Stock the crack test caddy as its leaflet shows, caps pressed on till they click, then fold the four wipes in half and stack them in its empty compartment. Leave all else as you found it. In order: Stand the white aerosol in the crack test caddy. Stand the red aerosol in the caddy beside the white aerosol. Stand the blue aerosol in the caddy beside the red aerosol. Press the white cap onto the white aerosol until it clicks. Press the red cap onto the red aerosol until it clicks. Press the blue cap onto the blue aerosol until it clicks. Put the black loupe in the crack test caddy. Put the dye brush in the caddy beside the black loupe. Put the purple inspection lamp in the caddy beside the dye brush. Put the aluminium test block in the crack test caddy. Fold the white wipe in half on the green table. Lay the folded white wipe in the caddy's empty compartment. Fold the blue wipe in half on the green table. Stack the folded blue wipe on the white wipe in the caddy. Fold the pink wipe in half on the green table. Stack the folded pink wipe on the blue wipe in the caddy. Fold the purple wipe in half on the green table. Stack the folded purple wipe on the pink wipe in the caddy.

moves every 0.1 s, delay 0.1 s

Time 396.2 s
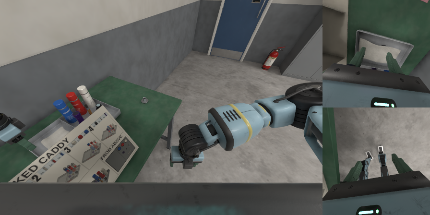C545 R521637298500600500600500501086e592553306 L360616312500600499409500542061e351547236 E500546

B464521563
L500500499 B461523569
B459524573
B459524573
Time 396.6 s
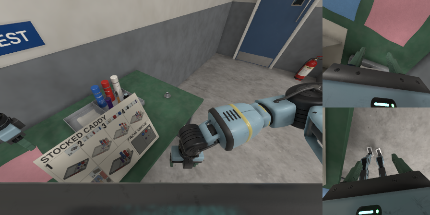C545 R521637298500600500600500501086e593553306 L360617312500600500409500542061e352547237 E500546

B460522571
B463521565
B468518556
L502500501500500500500 B475515545
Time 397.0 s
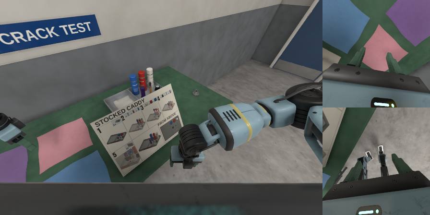C545 R522636299500600500600500501086e593553307 L361617312500600500409500542061e353547237 E500546

L501500502 B483511533
B491506518
B497503507
B499504507
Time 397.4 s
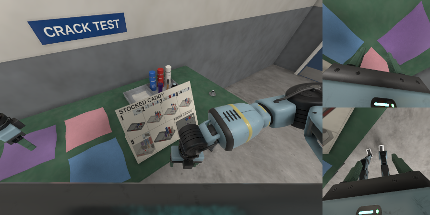C545 R522636299500600500600500501086e594553307 L360617313501600500409500542061e353547238 E500546

L501500501 B499509515
B498516525
B496522533
B495526541
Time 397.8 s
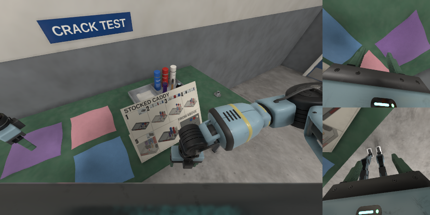C545 R521637298500600500600500501086e592553307 L360616312500600500409500542061e351547237 E500546

B494529547
B494532551
B494534554
B493536557
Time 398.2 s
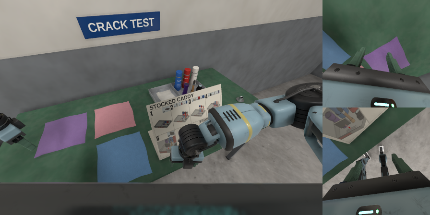C545 R521637298500600500600500501086e589553308 L360617312500600500409500542061e350547233 E500546

B493536558
B493535556
B494533553
B494531550
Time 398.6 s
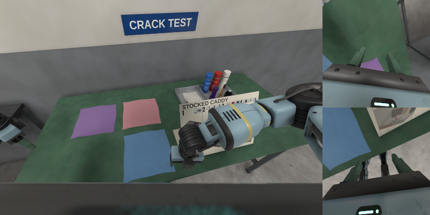C545 R522637298500600500600500501086e593553307 L361617312500600500409500542061e352547237 E500546

B495528545
B496524538
B497519531
B497514523
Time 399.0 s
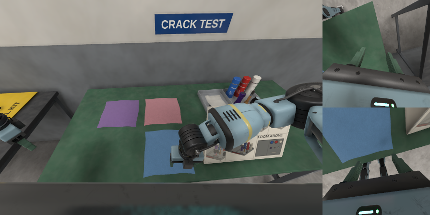C545 R522637299500600500600500501086e591553308 L361617312500600500409500542061e351547235 E500546

B498508514
hold
hold
hold
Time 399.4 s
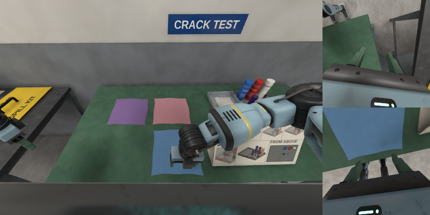C545 R522636299500600500600500501086e593553307 L361617312500600500409500542061e353547237 E500546

hold
hold
hold
hold
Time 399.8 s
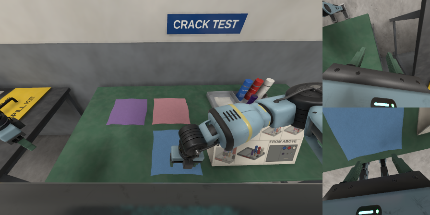C545 R521637298500600500600500501086e593553307 L360617312500600500409500542061e352547237 E500546

R500501500 L501500500
R499506501 L505501502500502500500
R498511501 L510502503500506500500
R497516501 L519502506500510500500
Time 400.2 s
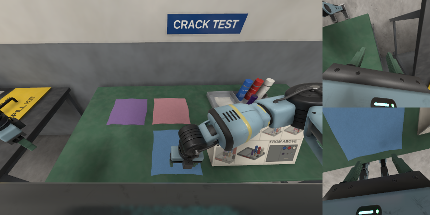C545 R521638299500600500600500501086e593554307 L361617313500600500410500543061e352547237 E500546

R497518502 L527503508500513500503
R497519502 L533505510500516500500
R496519502 L535505511500518500500
R496519502 L535504511500518500500
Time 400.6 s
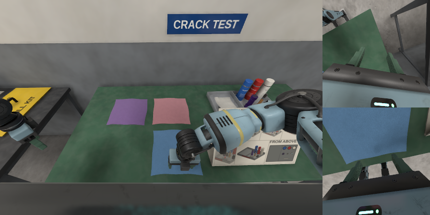C545 R520645299500600500600500501086e590559307 L372618316500600500419500559064e353551242 E500546

R497518502 L536505511500518500500
R497516501e493508501 L536505511500518500500
R497513501 L537505511500519500504
R499507501 L536505512500519500500
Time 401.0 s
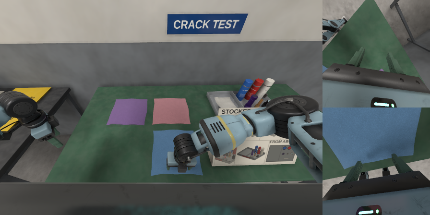C545 R518653300500600500600500501086e587564307 L388620320500600500439500579064e356559250 E500546

R500502500 L536505512499518499500
L536505511499518500500
L537505511500518500503
L537505511500518500500e516512524
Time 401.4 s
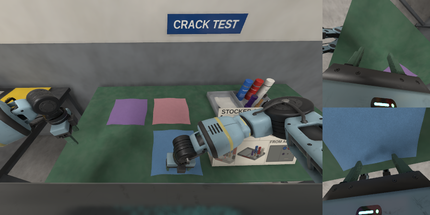C545 R518655300500600500600500501086e587565307 L403622325500600499463501593068e361567261 E500546

L536505511500518500500
L536505511500518500500
L536506511500518500503
L536505511500518499500
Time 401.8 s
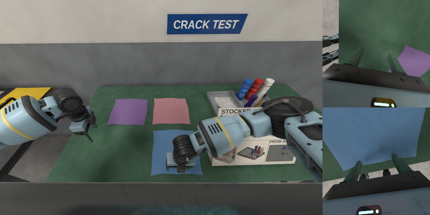C545 R518655300500600500600500501086e587565307 L419625330500600500490500599071e369573272 E500546

L536504511500518499500
L536505511500519500500
L537505511500519500503
L536505511500518500500
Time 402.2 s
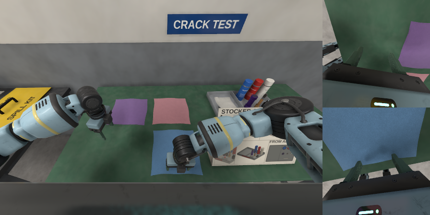C545 R518655300500600500600500501086e587565307 L435627335500600500518500598074e379577282 E500546

L536505511500518500500
L536505511500518500500
L537505511500518500503
L537504512500518500500
